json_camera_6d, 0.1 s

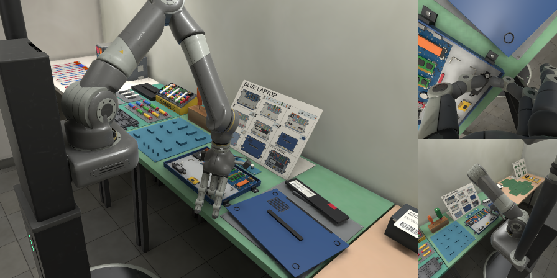R 30 186 1150, -4 88 47, -34 43 -84, 7, tips 0 -17 158, 30 113 166, 0 14 160, -30 110 169. Base. Camera 737, 5 -88 -47
{"arm": {"position": [0.030, 0.186, 1.150], "rotation": [0.939, 0.196, -0.284, -0.342, 0.427, -0.837], "gripper": 0.007, "thumb": [0.000, -0.017, 0.158], "index": [0.030, 0.113, 0.166], "middle": [0.000, 0.014, 0.160], "ring": [-0.030, 0.110, 0.169]}, "base": [0.000, 0.000, 0.000]}

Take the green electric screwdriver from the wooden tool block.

{"arm": {"position": [0.030, 0.179, 1.147], "rotation": [0.939, 0.196, -0.284, -0.342, 0.427, -0.837], "gripper": 0.007, "thumb": [0.000, -0.016, 0.158], "index": [0.030, 0.123, 0.158], "middle": [0.000, 0.014, 0.160], "ring": [-0.030, 0.122, 0.160]}, "base": [0.000, 0.000, 0.000]}
